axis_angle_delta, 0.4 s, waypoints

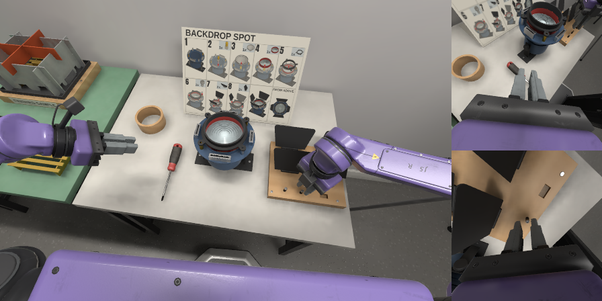R 365 -210 830, 0 0 -100, -80 -59 0, 20. L 386 269 964, 40 -66 -64, -86 -51 0, 12. Base. Head 4 59. Camera 118 5 1416, 51 4 -86, 8 -100 0

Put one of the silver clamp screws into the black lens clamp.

right position: 0.0 0.0 -2.1; rotation: -0.17 -0.38 0.91 0.1
left position: 0.0 0.0 0.0
base: 0.0 0.0 0.0
